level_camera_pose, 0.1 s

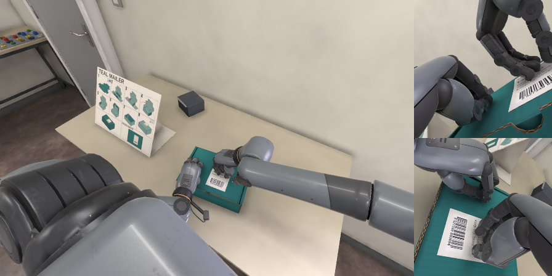R 62 595 341, 6 100 -4, -74 7 67, 11, tips 17 34 123, 25 65 126, 6 59 125, -14 60 121. L -31 605 375, 17 66 73, -15 75 -64, 0, tips 16 -48 119, 24 -53 125, 6 -52 125, -13 -51 121. Base. Head 42 49. Camera 1498, 0 75 66, 100 0 0
R516649335506600496426507567011t500500500i500500500m500500500r500500500 L492651344517566573485575436000t500500500i500500500m500500500r500500500 B500500500 E500500

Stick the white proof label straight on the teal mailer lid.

R514650332506600495426508566011t500499500i500499500m500500501 L492653344516566573485575435000t501499500i500507498m500504498r500504500
